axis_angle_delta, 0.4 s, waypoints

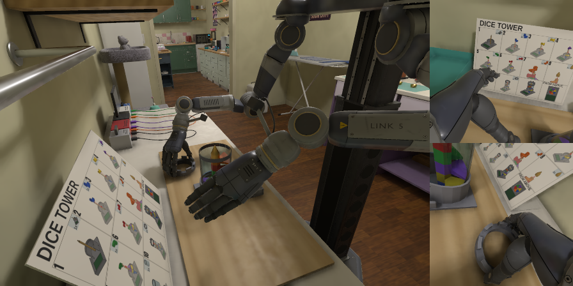R 533 -180 29, -10 9 -99, 70 71 0, 96, tips 15 -14 121, 21 107 123, 4 104 125, -12 101 121, -28 100 104. L 515 178 181, 28 -58 -77, -90 -44 1, 96, tips 15 24 117, 21 -117 117, 4 -118 119, -13 -118 115, -28 -113 96. Base. Camera 628 560 502, -27 -85 -46, -95 32 -4

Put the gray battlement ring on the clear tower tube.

right position: -0.8 1.5 5.3; rotation: 0.95 0.23 -0.22 0.8; gripper: 9.0; thumb: 0.0 1.5 0.3; index: 0.0 -0.9 0.3; middle: 0.0 -0.8 0.1; ring: 0.0 -0.4 0.1; little: 0.0 0.0 0.0
left position: 0.0 0.0 0.0; thumb: 0.0 0.0 0.0; index: 0.0 0.0 0.0; middle: 0.0 0.0 0.0; ring: 0.0 0.0 0.0; little: 0.0 -0.1 -0.2
base: 0.0 0.0 0.0
